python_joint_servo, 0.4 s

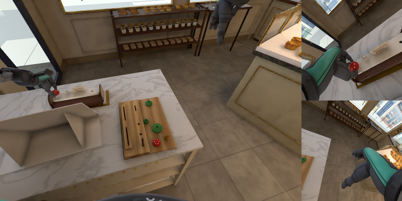R joints 94 38 -71 86 -116 85 -135, 589 -154 440, 0 0 -100, 100 0 0, 96, tips 15 -12 123, 21 106 124, 4 106 125, -13 107 122, -28 104 102. L joints 81 66 -113 58 94 -25 18, 543 581 122, 3 -3 -100, -93 -36 -2, 19, tips 16 -23 125, 15 -70 125, 6 -43 69, -10 -41 60, -22 -40 55. Torso joints 427. Base. Camera 81 9 626, 67 8 -74, 12 -99 0
right.servo_j([1.637, 0.661, -1.248, 1.493, -2.017, 1.479, -2.365])
right.gripper.move(0.096)
right.move_thumb(0.015, -0.012, 0.123)
right.move_index(0.021, 0.106, 0.124)
right.move_middle(0.004, 0.106, 0.125)
right.move_ring(-0.013, 0.107, 0.122)
right.move_little(-0.028, 0.104, 0.102)
left.servo_j([1.422, 1.153, -1.967, 1.005, 1.643, -0.434, 0.320])
left.gripper.move(0.019)
left.move_thumb(0.016, -0.023, 0.125)
left.move_index(0.015, -0.070, 0.125)
left.move_middle(0.006, -0.043, 0.069)
left.move_ring(-0.010, -0.041, 0.060)
left.move_little(-0.022, -0.040, 0.055)
torso.move(0.427)
base.move(0.000, 0.000, 0.000)

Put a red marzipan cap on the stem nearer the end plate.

left.servo_j([1.411, 1.147, -1.966, 0.997, 1.647, -0.425, 0.320])
left.gripper.move(0.004)
left.move_thumb(0.015, -0.027, 0.124)
left.move_index(0.016, -0.066, 0.125)
left.move_little(-0.021, -0.040, 0.055)
